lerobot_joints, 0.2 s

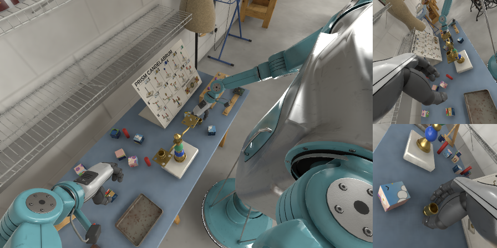R joints 23 26 -49 58 77 -35 -62, 410 -183 32, 0 0 -100, 52 85 0, 41, tips 15 19 125, 24 75 125, 6 75 125. L joints 88 77 -101 101 119 -53 -60, 400 340 362, 0 0 -100, -33 94 0, 40, tips 15 -19 124, 24 -74 126, 6 -74 125. Torso joints 498. Base. Camera 145 347 875, 31 -46 -83, -85 -52 -3
{"right_j1.pos": 23.3, "right_j2.pos": 26.3, "right_j3.pos": -49.5, "right_j4.pos": 58.1, "right_j5.pos": 77.1, "right_j6.pos": -34.5, "right_j7.pos": -62.0, "right_grip.pos": 43, "right_thumb_x.pos": 15.2, "right_thumb_y.pos": 18.7, "right_thumb_z.pos": 124.5, "right_index_x.pos": 23.9, "right_index_y.pos": 75.1, "right_index_z.pos": 125.4, "right_middle_x.pos": 6.2, "right_middle_y.pos": 75.2, "right_middle_z.pos": 125.1, "left_j1.pos": 87.7, "left_j2.pos": 77.1, "left_j3.pos": -100.9, "left_j4.pos": 101.0, "left_j5.pos": 118.9, "left_j6.pos": -53.4, "left_j7.pos": -60.5, "left_grip.pos": 41, "left_thumb_x.pos": 15.5, "left_thumb_y.pos": -19.4, "left_thumb_z.pos": 124.4, "left_index_x.pos": 23.6, "left_index_y.pos": -74.3, "left_index_z.pos": 125.7, "left_middle_x.pos": 6.4, "left_middle_y.pos": -74.0, "left_middle_z.pos": 125.3, "t1.pos": 498.1, "forward.pos": 0.0, "left.pos": 0.0, "turn_left.pos": 0.0}

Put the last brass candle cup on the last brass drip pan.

{"right_j1.pos": 23.3, "right_j2.pos": 26.1, "right_j3.pos": -49.5, "right_j4.pos": 57.7, "right_j5.pos": 77.2, "right_j6.pos": -34.4, "right_j7.pos": -62.2, "right_grip.pos": 43, "right_thumb_x.pos": 15.2, "right_thumb_y.pos": 18.5, "right_thumb_z.pos": 124.5, "right_index_x.pos": 23.8, "right_index_y.pos": 75.0, "right_index_z.pos": 125.3, "right_middle_x.pos": 6.5, "right_middle_y.pos": 74.9, "right_middle_z.pos": 125.2, "left_j1.pos": 87.7, "left_j2.pos": 77.1, "left_j3.pos": -100.9, "left_j4.pos": 101.0, "left_j5.pos": 119.0, "left_j6.pos": -53.4, "left_j7.pos": -60.5, "left_grip.pos": 42, "left_thumb_x.pos": 15.3, "left_thumb_y.pos": -19.5, "left_thumb_z.pos": 124.3, "left_index_x.pos": 23.6, "left_index_y.pos": -74.1, "left_index_z.pos": 125.7, "left_middle_x.pos": 5.8, "left_middle_y.pos": -73.4, "left_middle_z.pos": 125.2, "t1.pos": 498.1, "forward.pos": 0.0, "left.pos": 0.0, "turn_left.pos": 0.0}
